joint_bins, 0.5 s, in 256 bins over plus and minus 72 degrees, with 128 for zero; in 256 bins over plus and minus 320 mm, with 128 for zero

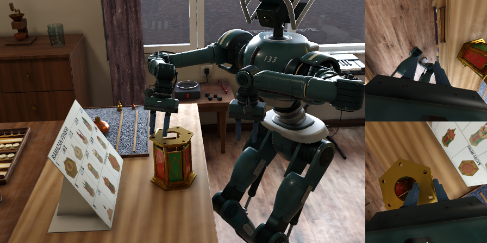R joints 82 28 -75 97 -108 82 -150, 530 -47 179, 33 24 -91, 60 -80 1, 37. L joints 112 55 -101 129 -75 88 -71, 338 192 197, 0 0 -100, 60 -80 0, 40. Torso joints 344. Base. Camera 1232 1194 880, -49 -76 -42, -83 56 -3

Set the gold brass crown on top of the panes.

126 128 127 128 126 126 128 0 128 128 128 128 128 128 128 93 128 128 128 128
